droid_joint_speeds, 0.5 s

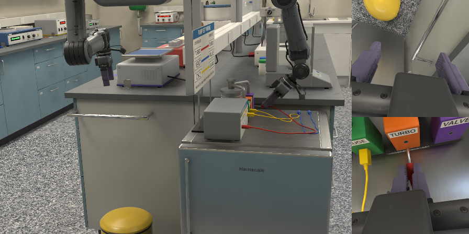R joints 23 70 -84 61 -28 50 1, 246 -501 59, 9 68 -73, 99 -12 0, 12. L joints -23 -4 0 121 4 -94 89, 317 226 154, 8 -7 -99, 99 8 7, 94. Torso joints 670. Base. Camera -1777 -414 562, 95 15 -27, 14 -99 -3

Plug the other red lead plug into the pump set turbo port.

[0.00, 0.03, 0.01, 0.10, 0.00, -0.11, 0.02, 1.00, 0.00, 0.00, 0.00, 0.00, 0.00, 0.00, 0.00, 0.00, 0.000, 0.000, 0.000, 0.000]
